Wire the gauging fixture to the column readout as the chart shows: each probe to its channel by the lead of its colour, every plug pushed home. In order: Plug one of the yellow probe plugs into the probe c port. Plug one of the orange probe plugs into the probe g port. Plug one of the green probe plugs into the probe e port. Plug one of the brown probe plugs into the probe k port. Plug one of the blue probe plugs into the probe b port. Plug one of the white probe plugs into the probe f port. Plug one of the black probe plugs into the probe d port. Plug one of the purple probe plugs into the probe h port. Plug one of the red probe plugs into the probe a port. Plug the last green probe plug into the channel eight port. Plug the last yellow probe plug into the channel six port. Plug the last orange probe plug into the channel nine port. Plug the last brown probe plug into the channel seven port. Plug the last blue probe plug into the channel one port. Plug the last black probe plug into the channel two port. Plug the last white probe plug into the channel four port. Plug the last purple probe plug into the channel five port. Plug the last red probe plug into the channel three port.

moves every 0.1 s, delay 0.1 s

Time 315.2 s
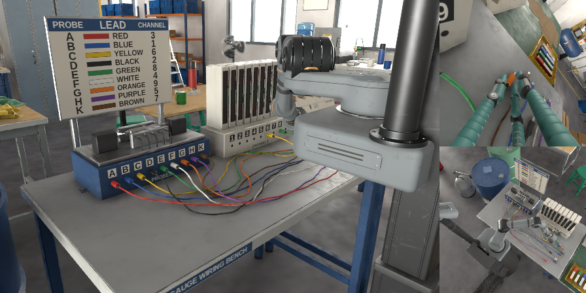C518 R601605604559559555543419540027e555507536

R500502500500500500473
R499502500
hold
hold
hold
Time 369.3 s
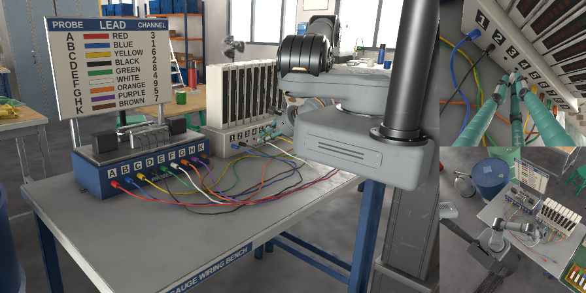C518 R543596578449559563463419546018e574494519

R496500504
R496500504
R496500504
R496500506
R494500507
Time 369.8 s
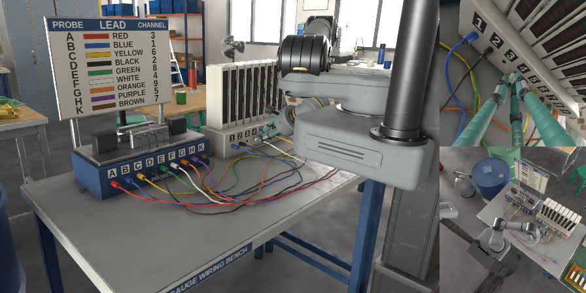C518 R541596580449559562463419546018e573494520

R493500508501500500500
R492500509
R493500509
R495500506
R499499501
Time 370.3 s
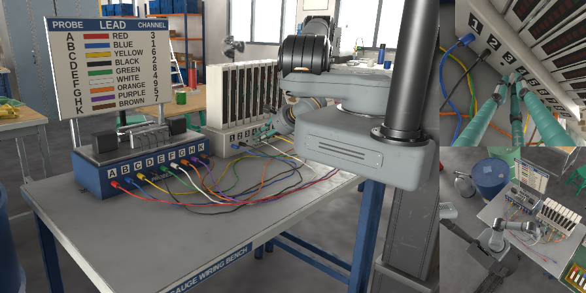C518 R539596581449560562462420547018e571494521

R502499498
R502499497
hold
hold
R502500498
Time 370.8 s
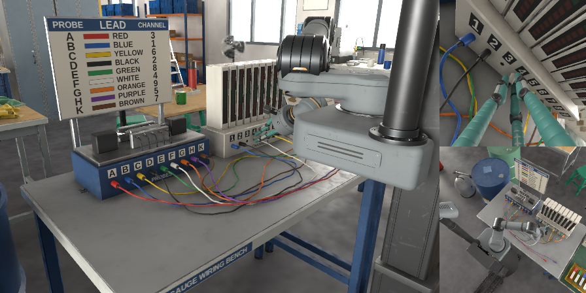C518 R539596581449559563463419545018e571495521

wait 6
R502500499
R501500500499500500514
R501500500499500500509
R501500500500500500500
hold
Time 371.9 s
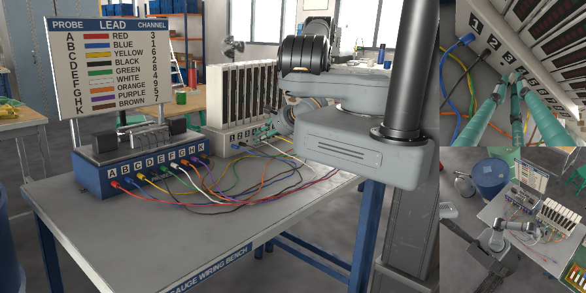C518 R539596581448559562463419545024e572495521

R500499498
R505493493
R512487488500501500500
R520482484500507500500
R525480483500513500500
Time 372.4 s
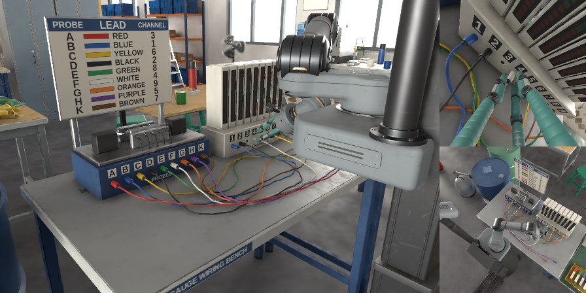C518 R542593578449559563463419546027e574491519

R528483485500518500500e499480473
R530487489500522500500
R531491492500523500500
R533494494500524500500
R534496496500524500500
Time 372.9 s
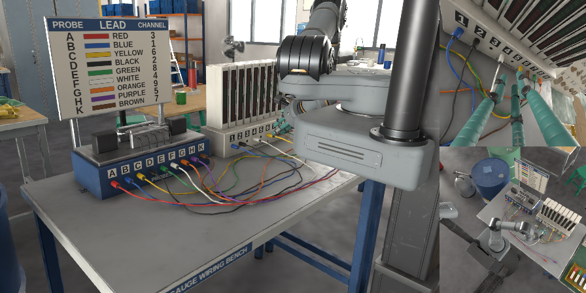C518 R558584571473559577481419555027e573482507

R535498496499524500500
R537499496499524500500
R538500496500524500500
R540502497500525499500
R541504498500525499500
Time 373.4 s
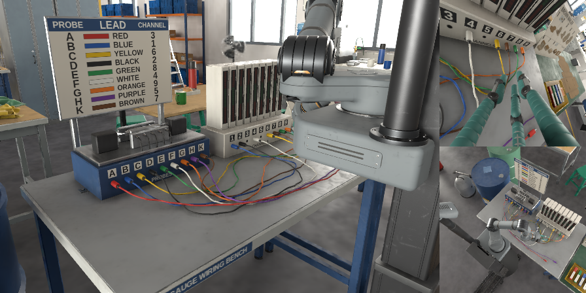C518 R577583568508559580507419559027e569480503

R543505499500524500500
R545506499500524500500
R548509500500525499500
R549512501500524499500
R548514503500522500500
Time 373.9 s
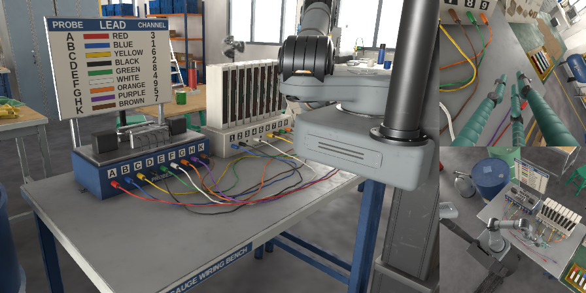C518 R601586567542559569532419550027e566484507

R546516505500519500500
R539518506500512500500
R530518507500506500500
R519515507
R511512506
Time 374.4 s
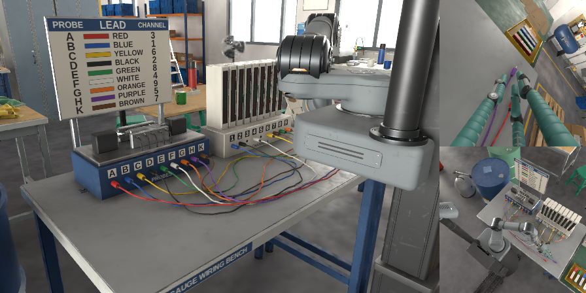C518 R624595570560559554544419539027e573494516

R504507504500500500500
hold
R500500500
hold
R502500500
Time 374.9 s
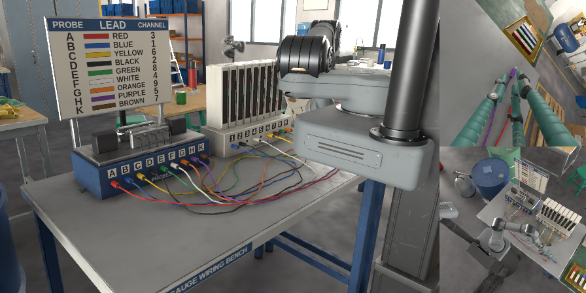C518 R627599571560559554544419539027e575497517

R506501503500499500500
R512502507500497500500
R515505509500495500500
R516508510500493499500
R512510509
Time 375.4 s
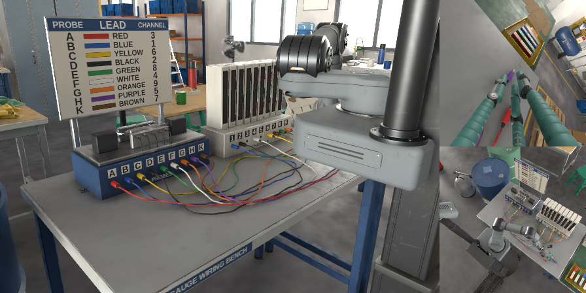C518 R632600574558559557542419542027e580499518

R507511506501498500500
R503509504
R501507502500499500500
R500504500
R500502500500500500473
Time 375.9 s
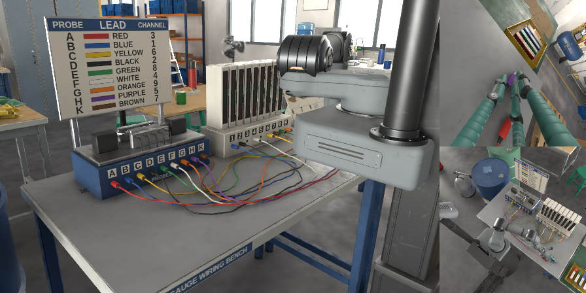C518 R635605577556558559540419543027e584505519

R500501499
R500501499
hold
hold
hold
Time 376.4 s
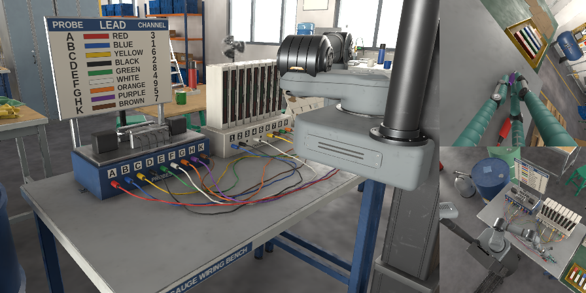C518 R635605577556558559540419543018e584505518

R500498500
R500491500
R500484500
R500479500
R500478501
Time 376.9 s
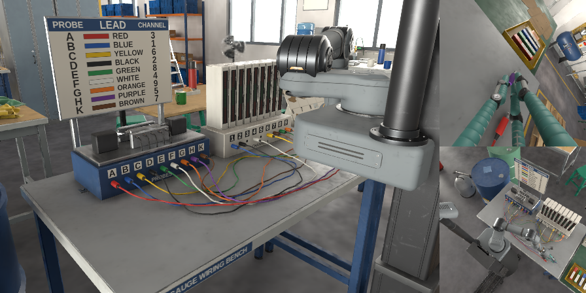C518 R635600577556558559540419543018e584501518

R500486501
R501495500
hold
R500500500
hold
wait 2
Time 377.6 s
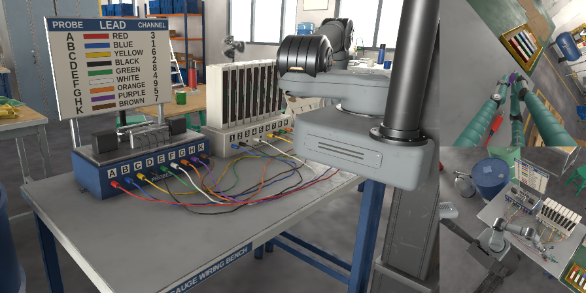C518 R635595577556558559540419543018e583496517

R493495506500498500500
R483489512500495500500
R471486515500489500500
R462486516500482500500
R457488512500478500500
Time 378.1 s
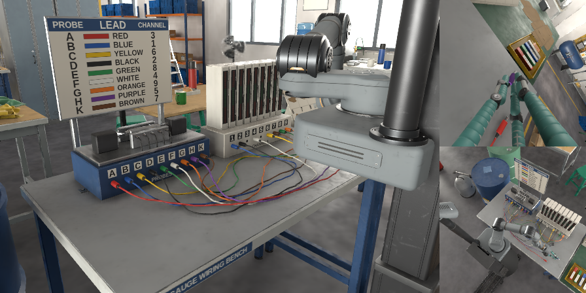C518 R626591582548558565534419547018e580492516

R455491508500477501500
R455494504500476501500
R456497500499475500500
R457499497499475500500
R457501494500476501500
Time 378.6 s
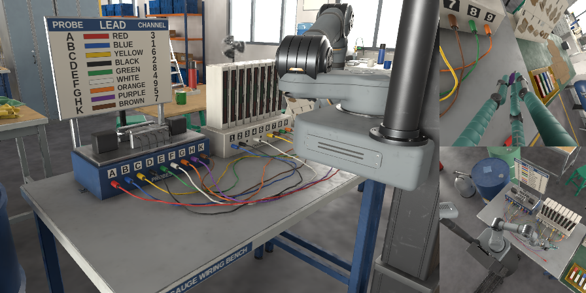C518 R601587585516559579510419558018e580486512

R458503492500476501500
R459505492500475501500
R461506491499475501500
R461507491499475501500
R461508492500475501500
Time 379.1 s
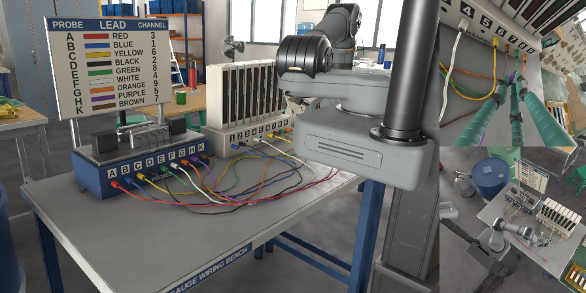C518 R579589581480560578484420558018e585486512

R462509493500476501500
R464510495499478501500
R467510499499480500500
R470509505500486500500
R473508511500492500500
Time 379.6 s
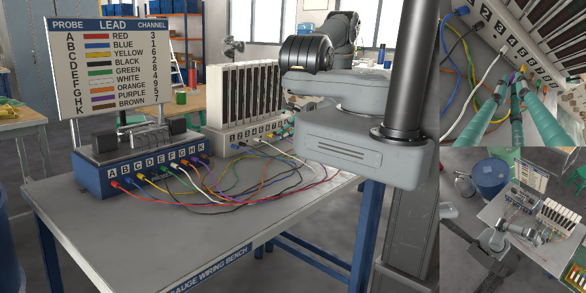C518 R559594579450560563463420547018e587491519

R480505512
R487503510500499500500
R493500506
R499499503
hold
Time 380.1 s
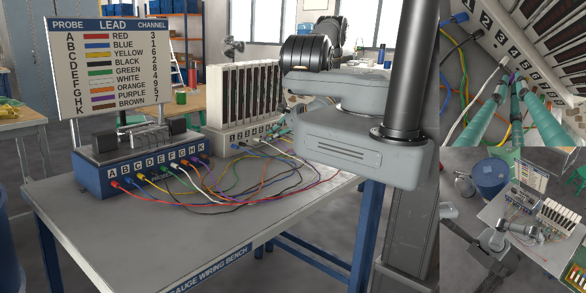C518 R551596584447560560461420545018e582494525

hold
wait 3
R498500502
R496500504
R496500504
R496500504
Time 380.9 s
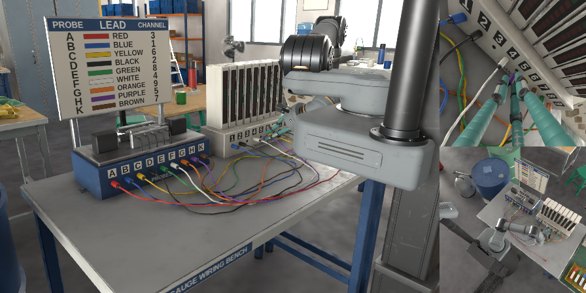C518 R550596585447560560461420545018e581494525

R496500504e494501499
R496500504e494502499
R495500505
R493500507
R492500508
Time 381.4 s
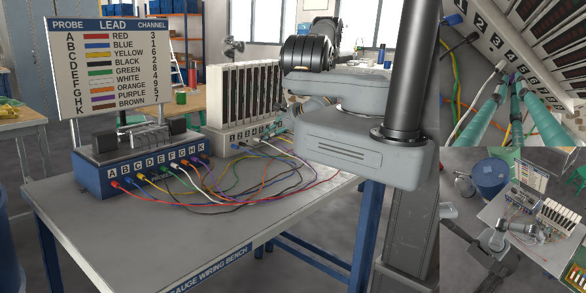C518 R548596587447560560461420546018e578495525

R492500509
R492500509
R495500506
R498499502
R501499498
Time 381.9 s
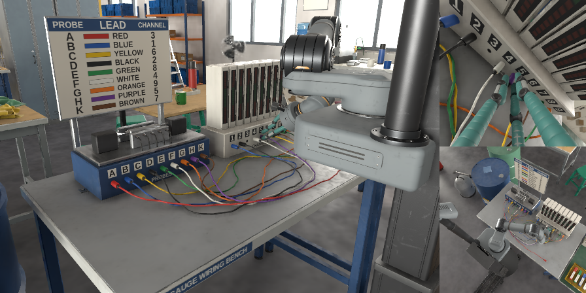C518 R547596588448561560460421546018e577494526

R502499497
hold
hold
hold
hold
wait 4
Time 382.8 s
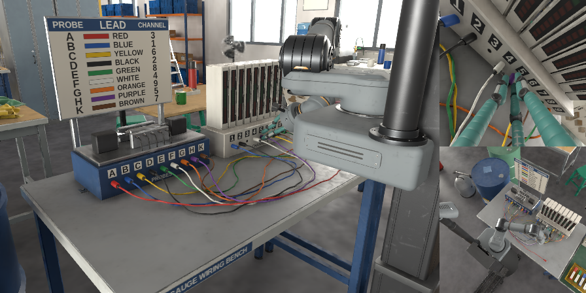C518 R547596588447560560461420545018e578495526

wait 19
R501499499
R500500500500500500515
R500500500500500500509
hold
R500500500
R501499499
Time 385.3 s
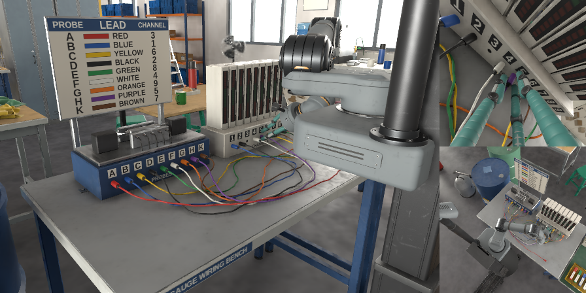C518 R547596588447560560461420545027e578495526

R506493494
R511487487500501500500
R518482481500506500500
R523480478500512500500
R525482479500518500500e498481469
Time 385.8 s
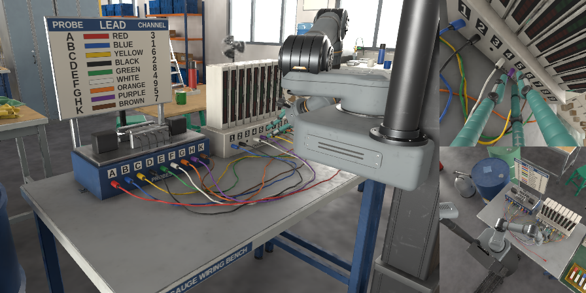C518 R553589582452560564464420548027e580489522

R525487480500521500500
R525491481500523500500
R527494482500523500500
R528496482500523500500
R529498482500524500500
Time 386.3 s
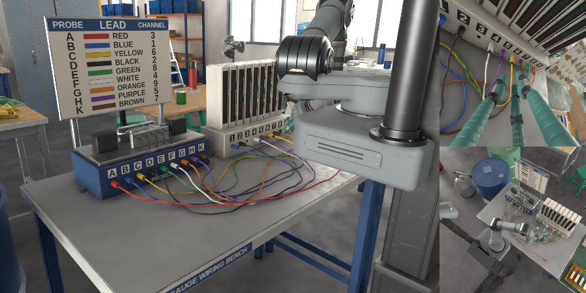C518 R568583571481560578486420558027e578481507

R529500481500524500500
R530501480500524500500
R532502480500524500500
R534504480500524499500
R534506480500524499500
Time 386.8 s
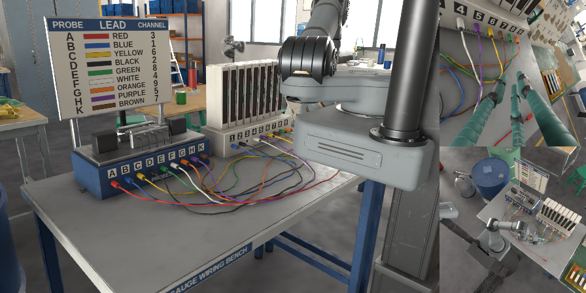C518 R584583560515559579512420558027e572479501

R535507479500524500500
R537509479500524500500
R539512479500524499500
R539515482500522499500
R538516486500519499500
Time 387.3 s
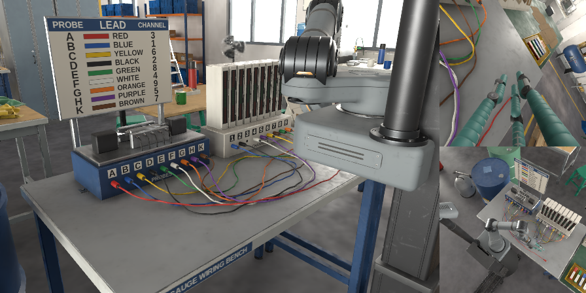C518 R604588549547559565535419548027e569484502

R534519491500514500500
R527519496500508500500
R519516501
R511512504
R505507503
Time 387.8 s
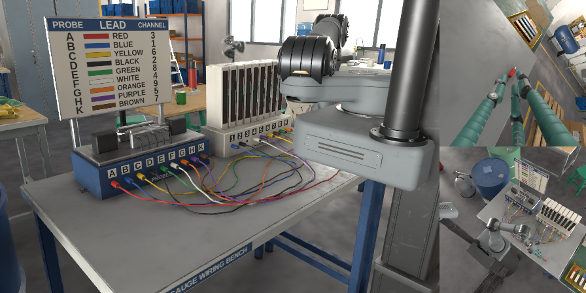C518 R619597546558559556543419541027e575493505

hold
hold
hold
R505501504
R510503508
R513506511
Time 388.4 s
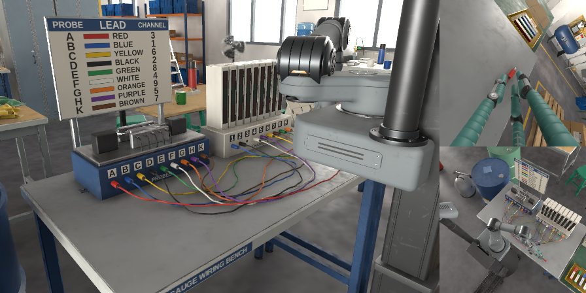C518 R621599547558559556542419541027e577495506

R513508511500499500500
R510509509
R506510506
R503509503
R501507501
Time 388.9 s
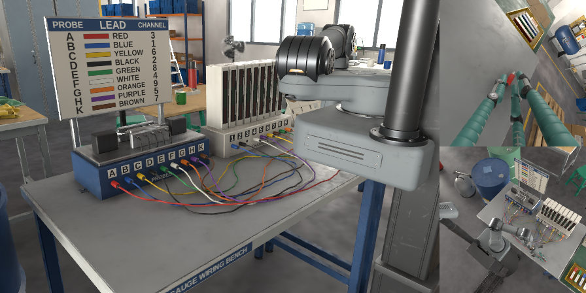C518 R627604552558559556542419541027e582500508

R500504501
R500502500501500500473
hold
R499501499
hold
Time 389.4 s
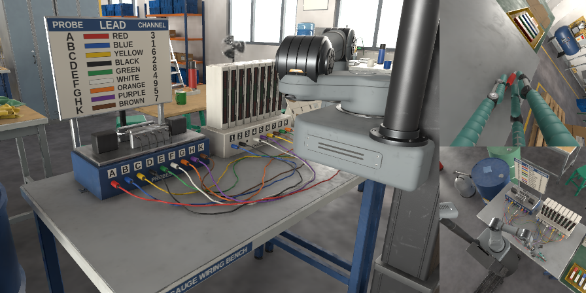C518 R627605552558558557542419540027e582502508

hold
hold
R499500500
R500492501
R501483501
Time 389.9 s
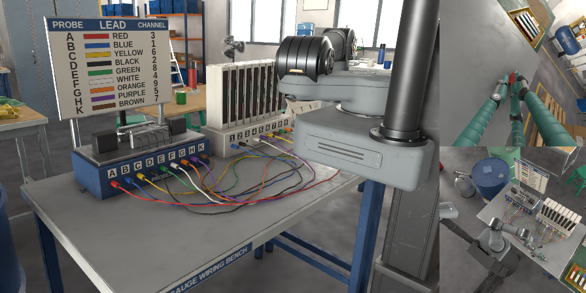C518 R626605552558559557542419541019e582502508

R501478500
R501477500
R501486500
R500496500
R500500500
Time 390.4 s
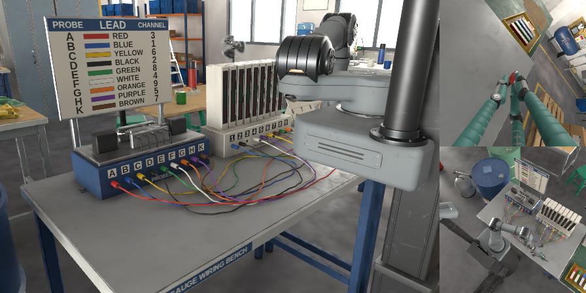C518 R627595552558559557542419541018e581493506

hold
hold
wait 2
R493496506500499500500
R484492513500497500500
R472488520499491500500
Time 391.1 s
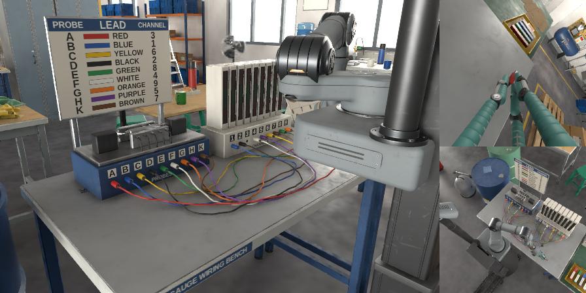C518 R625594554557558558542419541018e580492507

R462487523499485500500
R456488521500481500500
R453490518500478500500
R452492513500477500500
R453495509500477501500
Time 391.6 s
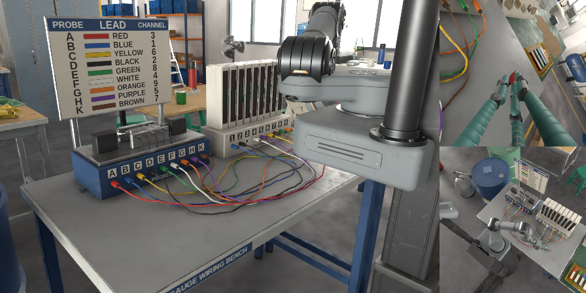C518 R602588565537559572526419553018e572486506

R456498506500476501500
R457500503500476501500
R459501500500477501500
R459502498500477500500
R461504496500476500500
